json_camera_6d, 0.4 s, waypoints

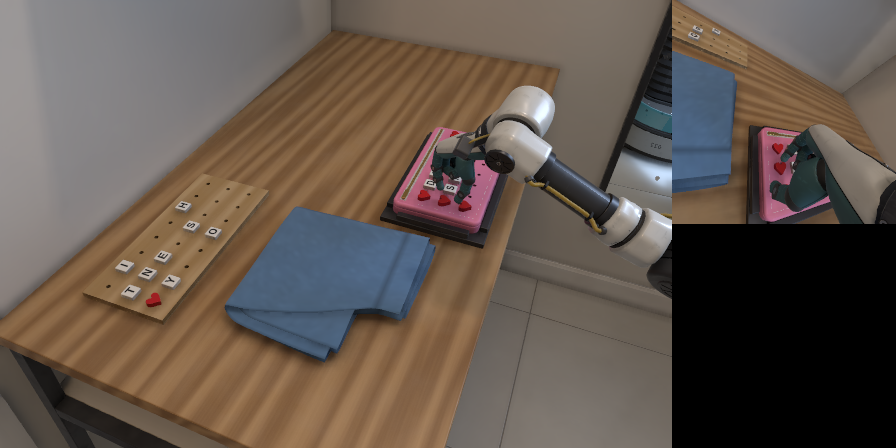R 206 -61 1010, 0 76 65, -57 -54 62, 18, tips 15 24 124, 15 70 125, 6 43 74, -10 40 66, -21 39 59. Base. Camera 710, 0 -76 -65
{"arm": {"position": [0.206, -0.061, 1.010], "rotation": [-0.820, 0.372, -0.435, -0.572, -0.536, 0.620], "gripper": 0.018, "thumb": [0.015, 0.024, 0.124], "index": [0.015, 0.070, 0.125], "middle": [0.006, 0.043, 0.074], "ring": [-0.010, 0.040, 0.066], "little": [-0.021, 0.039, 0.059]}, "base": [0.000, 0.000, 0.000]}

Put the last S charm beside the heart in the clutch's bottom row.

{"arm": {"position": [0.164, -0.065, 1.014], "rotation": [-0.676, 0.480, -0.559, -0.737, -0.444, 0.510], "gripper": 0.017, "thumb": [0.015, 0.024, 0.124], "index": [0.015, 0.070, 0.125], "middle": [0.006, 0.043, 0.074], "ring": [-0.010, 0.041, 0.066], "little": [-0.021, 0.039, 0.060]}, "base": [0.000, 0.000, 0.000]}
